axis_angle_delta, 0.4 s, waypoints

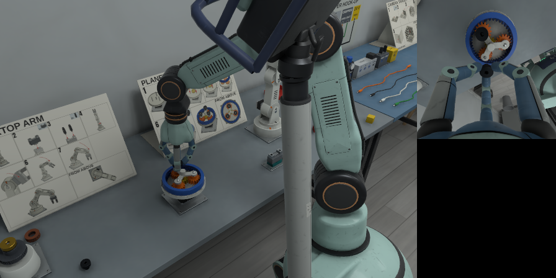R 322 250 955, 2 2 -100, -90 -43 -2, 20, tips 0 -18 146, 16 9 146, -16 9 147. Base. Camera -354 646 1586, 65 -49 -58, -61 -79 -1

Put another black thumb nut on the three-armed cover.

position: 0.4 0.4 -3.0; rotation: -0.12 0.29 0.95 4.1; gripper: 0.5; thumb: 0.0 0.8 -0.4; index: -1.1 -0.7 -0.6; middle: 1.0 -0.6 -0.5
base: 0.0 0.0 0.0
